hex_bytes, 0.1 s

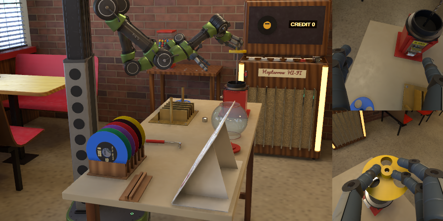R 391 293 2228, 74 56 39, 58 -22 -79, 23, tips 0 -21 151, 12 25 147, -12 12 146. L 237 437 2394, 73 67 -12, -15 0 -99, 126, tips 0 74 145, 12 -72 147, -12 -72 147. Base. Camera 690, 0 28 96, 100 2 0

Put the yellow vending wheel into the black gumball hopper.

800800800800800800EFB8007F4800800800800800800800800800800800800800000800800800800800800800800800800800800
